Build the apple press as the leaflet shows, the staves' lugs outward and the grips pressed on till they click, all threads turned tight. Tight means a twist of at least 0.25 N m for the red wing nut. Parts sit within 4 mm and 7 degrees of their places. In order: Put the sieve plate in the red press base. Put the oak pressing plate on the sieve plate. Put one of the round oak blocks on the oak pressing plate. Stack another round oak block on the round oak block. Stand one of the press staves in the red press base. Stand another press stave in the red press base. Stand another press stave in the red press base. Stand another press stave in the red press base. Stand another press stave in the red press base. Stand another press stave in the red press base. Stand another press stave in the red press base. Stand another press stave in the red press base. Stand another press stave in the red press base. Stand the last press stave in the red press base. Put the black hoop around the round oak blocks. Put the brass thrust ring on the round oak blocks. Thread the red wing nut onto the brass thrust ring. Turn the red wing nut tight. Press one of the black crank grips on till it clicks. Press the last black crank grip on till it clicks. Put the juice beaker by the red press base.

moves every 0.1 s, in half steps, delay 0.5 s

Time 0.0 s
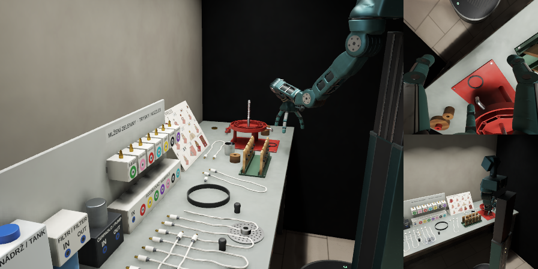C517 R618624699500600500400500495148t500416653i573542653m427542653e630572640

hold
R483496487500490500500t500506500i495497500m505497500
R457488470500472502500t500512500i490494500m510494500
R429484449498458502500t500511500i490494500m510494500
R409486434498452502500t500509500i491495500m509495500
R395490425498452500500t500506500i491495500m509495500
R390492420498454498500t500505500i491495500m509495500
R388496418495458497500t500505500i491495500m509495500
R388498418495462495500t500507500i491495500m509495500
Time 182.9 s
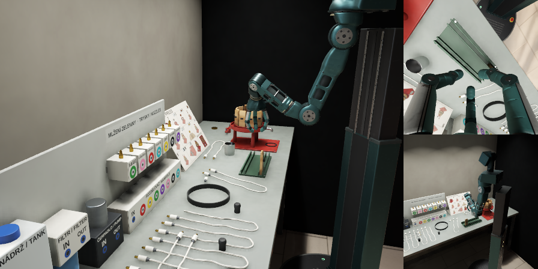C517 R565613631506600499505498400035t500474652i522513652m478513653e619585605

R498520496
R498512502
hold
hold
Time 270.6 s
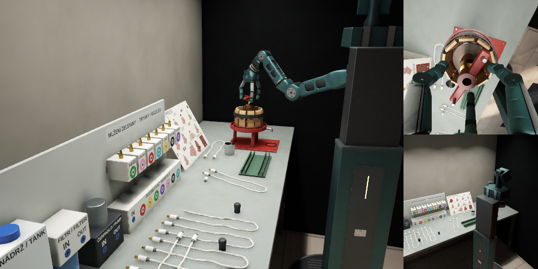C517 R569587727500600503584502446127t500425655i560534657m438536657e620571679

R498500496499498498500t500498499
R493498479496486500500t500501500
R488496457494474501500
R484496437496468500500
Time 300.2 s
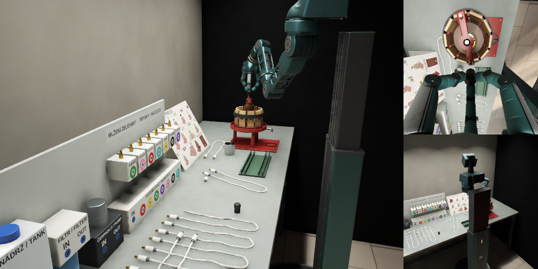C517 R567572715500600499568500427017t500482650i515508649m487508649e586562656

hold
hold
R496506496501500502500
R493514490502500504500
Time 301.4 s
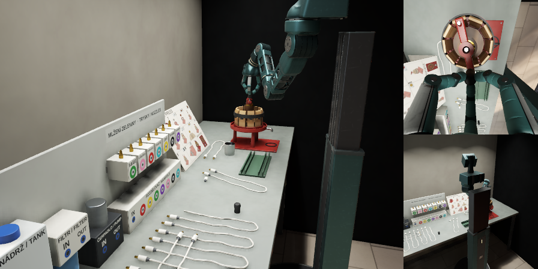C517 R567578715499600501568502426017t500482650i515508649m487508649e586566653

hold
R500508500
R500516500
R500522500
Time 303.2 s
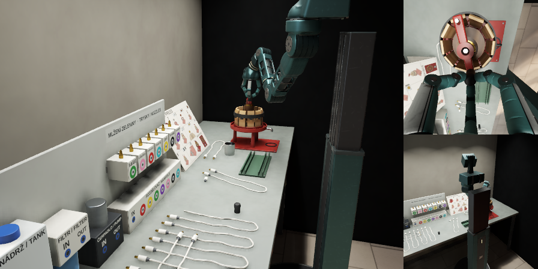C517 R567582714498600503568503426017t500481650i515508648m487508648e586568651

hold
hold
R500500500
hold
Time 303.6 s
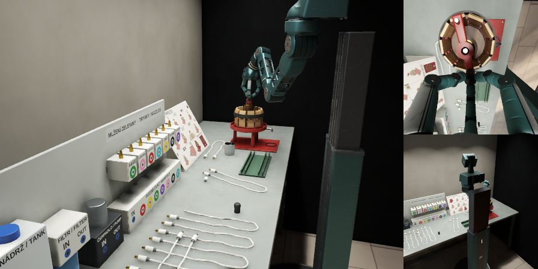C517 R567582714499600501568501426017t500482650i514508649m487508649e586568651

hold
hold
hold
hold
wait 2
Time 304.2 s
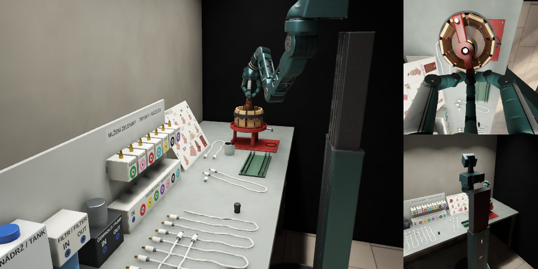C517 R567582714499600501568502426017t500481650i515508649m487508649e586568651

Rt500517491i479488486m521488486
Rt500505498i493496497m507496497
Rt500499500i501500500m499500500
Rt500499500
Rt500499499i501501499m499501499
Rt500498500i501501500m499501500
Ri502501500m498501500
hold
R500498500t500498500i502501500m498501500
R500488500t500495501i505503502m493504502
R500476500t500493501i507504502m492505502
R500466500t500494502i507504503m492504503
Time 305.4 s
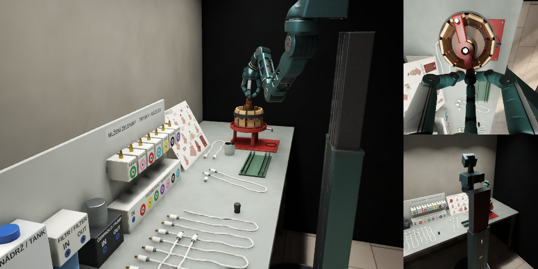C517 R567582714499600501568502426025t500478650i518510649m484509649e586568651

R496464493i504502502
R488476468500498500500i502501501
R476492438501494502500
R464512411502490504500
R456528395502486504500
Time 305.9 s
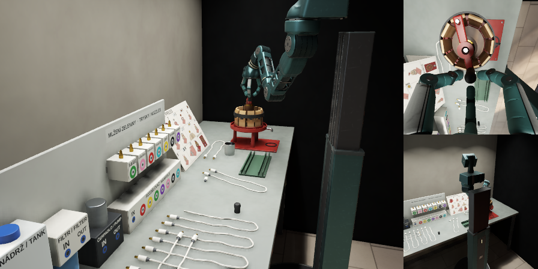C517 R567578715499600501568502426040t500471651i524514651m476514651e586566653

R451542386502486504500
R451548381502486504500
R452552379501484502500
R453552376501478497500
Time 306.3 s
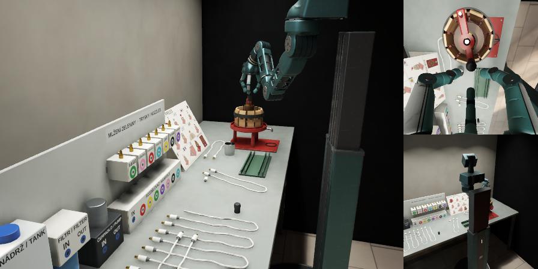C517 R562576704497600502570503429043t500470652i526515652m474515652e584570649

R455550375502472495500
R458548373501468493500
R462548371499466489500
R464546370498464487500
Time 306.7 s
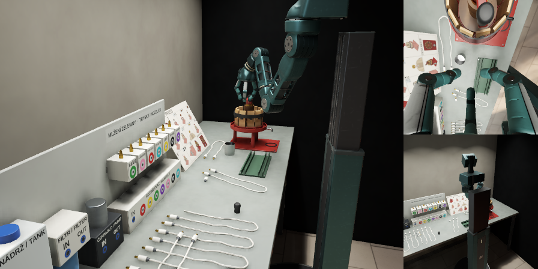C517 R552585680495600504577506437043t500470652i526515652m474515653e581583631

R465546370497464490500
R468544370495464491500
R473544370494462492500
R474544370493460495500
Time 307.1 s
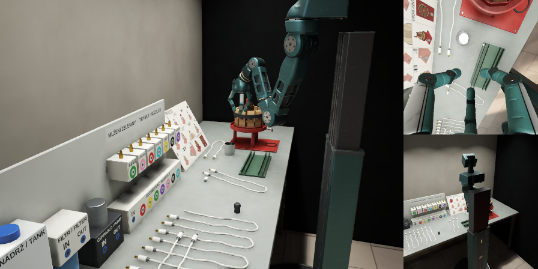C517 R545594657499600505588504452043t500470652i526515652m474515653e581591611

R476544369492458497500
R478544368490454498500
R481544369488450499500
R481544369489450501500
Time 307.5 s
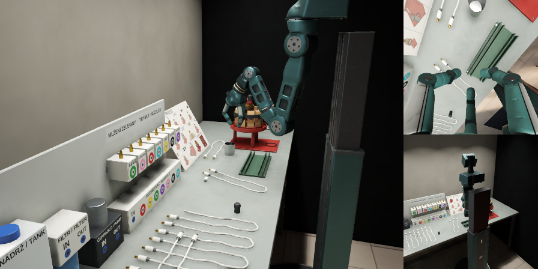C517 R538603630506600504597496476043t500470652i526515652m474515653e587595595

R482544368490448503500
R486544366490444503500
R488542365493442504500
R489542364494444505500
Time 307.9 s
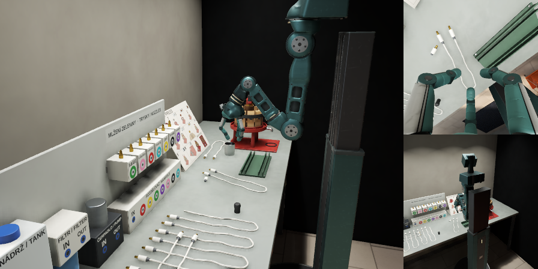C517 R533613600508600502599492513043t500470652i526515652m474515653e596595589

R489544364496448506500
R490544366496450506500
R491546368496452506500
R492544374496456504500
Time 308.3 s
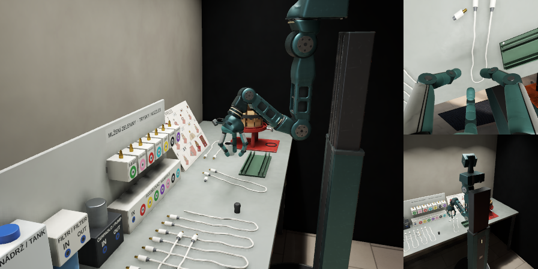C517 R531621576507600500589494545043t500470652i526515652m474515653e599595590

R496544390496464504500
R498540411496472504500
R497532450
R497522481
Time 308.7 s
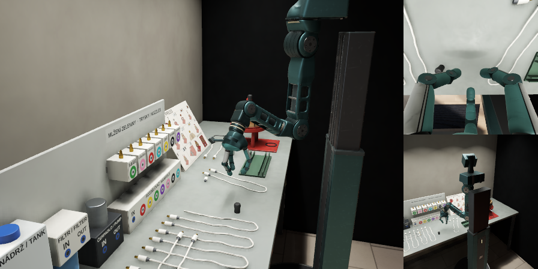C517 R529630549503600502567497575043t500470652i526515652m474515653e593595588

R497514499498500501500
R498510501
hold
hold
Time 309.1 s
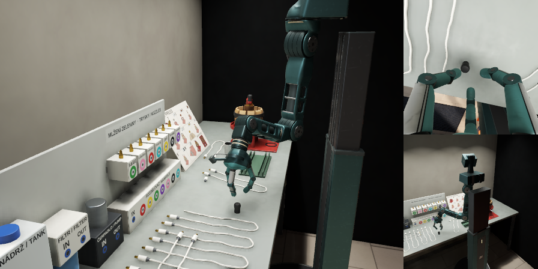C517 R529639528500600501547499588043t500470652i526515652m474515653e588595583

hold
hold
R498502501
R500516504
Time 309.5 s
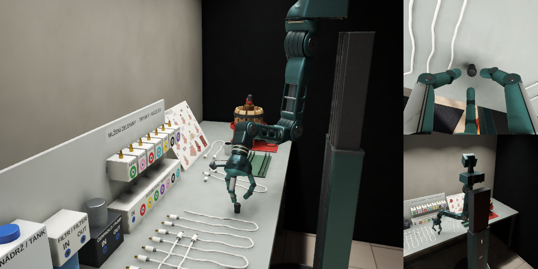C517 R529642527500600500546500589043t500470652i526515652m474515653e588595583

R503532505499500498500
R503534505
R501528502
R500520500
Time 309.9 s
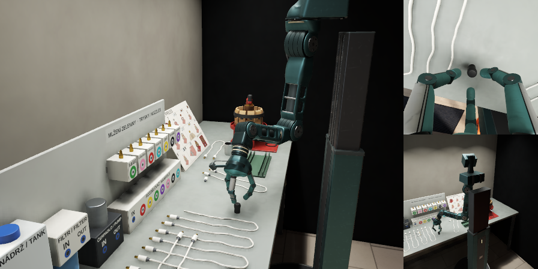C517 R529642527500600500547500589043t500470652i526515652m474515653e588595583

R502514499t500502500i498499500m503499500
R500508500t500503499i496498499m504498499
R500506500t500513496i484491494m517490493
Rt500503500i498499500m502499500
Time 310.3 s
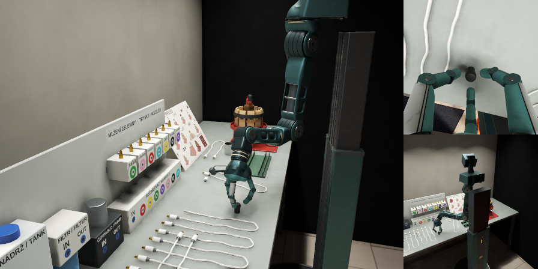C517 R529648528501600500547500588043t500470652i526515652m474515653e589595584

Rt500509497i488493495m512493495
Rt500496502i506504503m493504503
hold
Rt500500501i499500501m501500501
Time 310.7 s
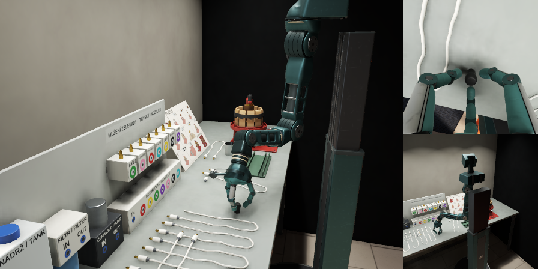C517 R529650528500600500547500589033t500474651i521512651m479512651e589595584

Rt500515494i481489490m519489490
Rt500526487i467481478m533481478
Rt500499501i501501501m499501501
Rt500510496i488493494m512493494
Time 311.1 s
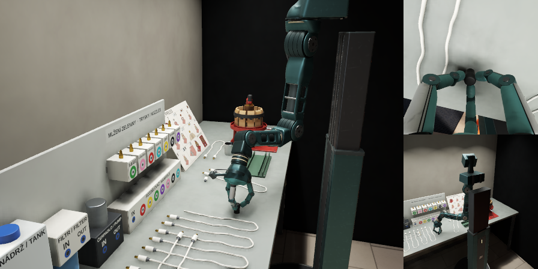C517 R529650528500600500546500589030t500476651i520511651m481511651e589595584

Rt500521489i476486483m524486483
Rt500528484i468481475m532482475
Ri469482475
Rt500526484i470482476
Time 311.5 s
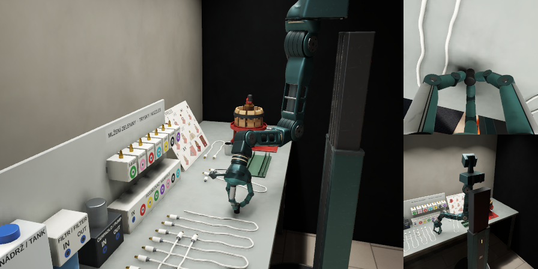C517 R529650528500600500547500589019t500480651i515509650m486508650e589595584

Rm530483476
hold
hold
R500494500
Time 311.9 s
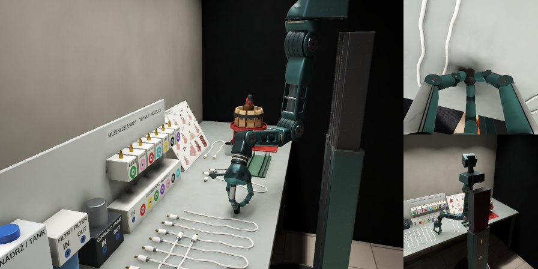C517 R529650528500600500547500589017t500481651i514508650m486508650e589595584

R500488500
R500478500
R500470504
R500462531500508500500
R502456566502520499500
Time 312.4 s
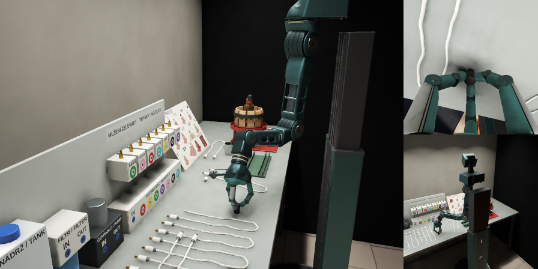C517 R529650528500600500547500589017t500481650i514508650m486508650e589595584

R504452597501532497500
R506450614501538497500
R507450624501544497500
R507450629501548497500
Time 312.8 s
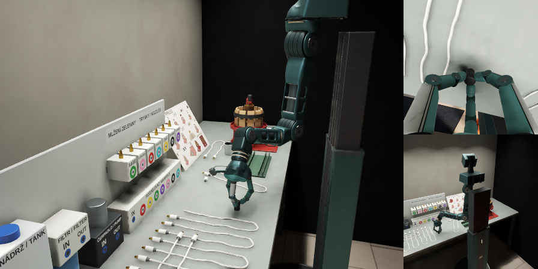C517 R529645529500600500547500588017t500481650i514508650m486508650e590595585

R506452631501554497500
R508452631503558496500
R509454632504560496500
R510454634504564496500
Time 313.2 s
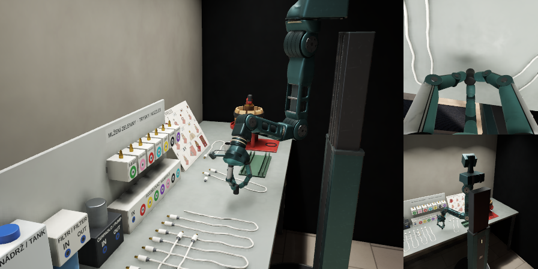C517 R530635549502600499566499576017t500481650i514508650m486508650e599595591

R511454633505566497500
R513452632508566498500
R513452632508562498500
R513454632506558499500
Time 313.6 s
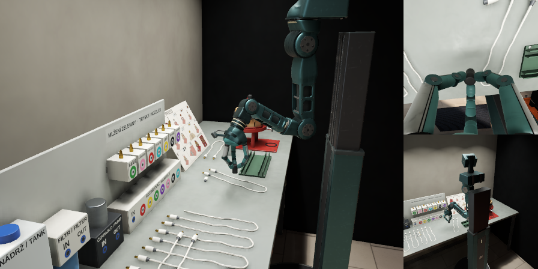C517 R532625575503600498589498545017t500481650i514508650m486508650e605595589

R514454634507552501500
R516454633505544502500
R519452634504534503500
R521452635504526503500
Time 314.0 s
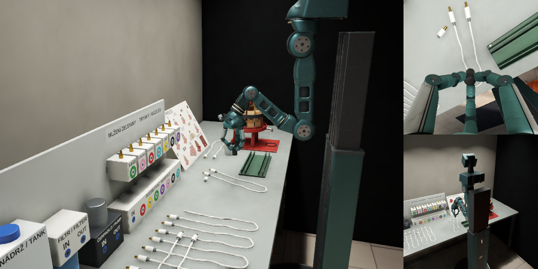C517 R534615602504600499600496501017t500481650i514508650m486508650e600595587

R521454635502518504500
R522454632502512504500
R524454631499508503500
R526452630499504503500i471482476m529482476
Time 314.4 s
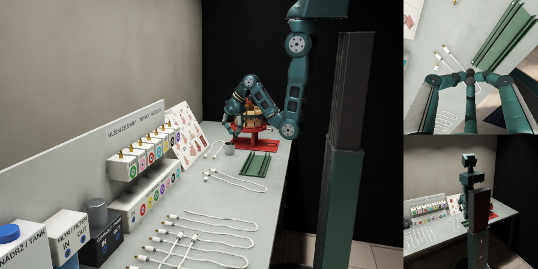C517 R538606629502600500594498467017t500481650i514508650m486508650e588595596

R526452630499500503500i471482476m529482476
R527452630501498502500i471482476m529482476
R529454629501496502500i471482476m529482476
R531454628i471482477m529482477
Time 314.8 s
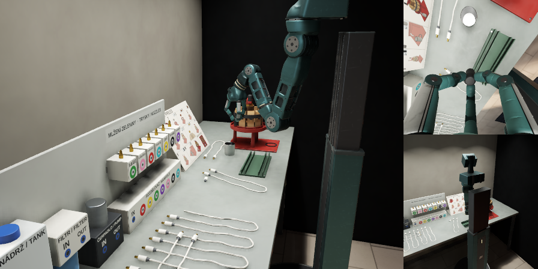C517 R542597656500600500590500456017t500481650i514508650m486508650e580589616

R535454626500502500500i471482477m529482477
R536454625502510499500i471482477m529482477
R543458624502522499500i471481477m529482477
R546464622502532499500i471481477m529482477
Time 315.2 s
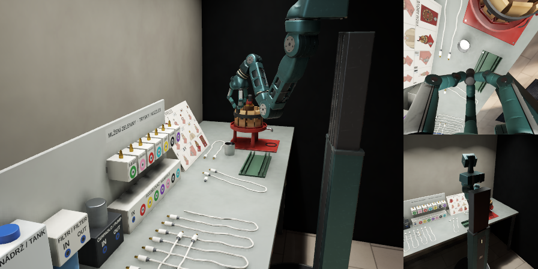C517 R547587683498600499590501456017t500481650i514508650m486508650e579578638

R549472619504542498500i471481477m529482477
R550478612504546498500i471481477m529482477
R546486595503544496500t500526484i471481477m529482477
R536496576503538496500i471481477m529482477
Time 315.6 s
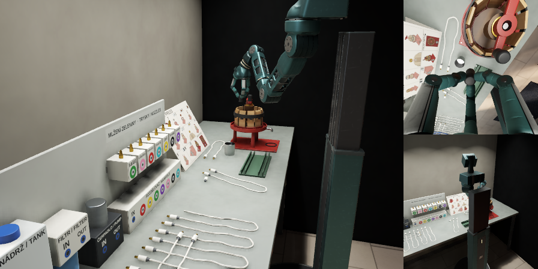C517 R555578709498600498588501453017t500481650i514508650m486508650e582562655

R520508544504524498500i471481477m529482477
R506516517i471481477m529482477
R498518501i471481477m529482477
R496512497i471481477m529482477
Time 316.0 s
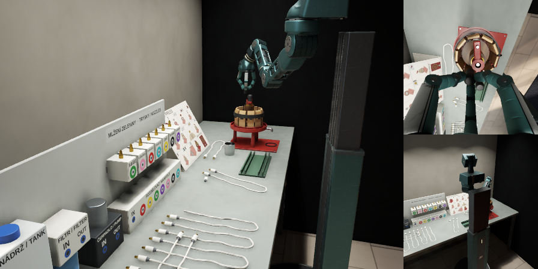C517 R565572733499600498571500430017t500481650i514508650m486508650e586546666

R497506499i471481477m529482477
Ri471481477m529482477
Ri471481477m529482477
Ri471481477m529482477
